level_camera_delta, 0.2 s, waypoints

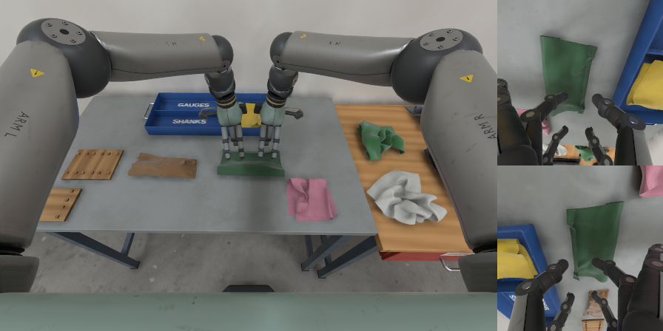R 57 547 519, -15 99 -1, 0 -1 -100, 35, tips 0 -28 145, 23 101 131, 0 26 147, -23 102 129. L -42 548 519, 16 99 0, 0 0 100, 36, tips 0 28 145, 23 -102 129, 0 -26 147, -23 -102 129. Base. Head 0 54. Camera 665, 0 81 58, 100 0 0

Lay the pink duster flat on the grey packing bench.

R500501501500500500501t500499500i500503497m500500500r500500500 L499502501500500500501t500500500i500499500m500499500r500500500 B469498500 E499500
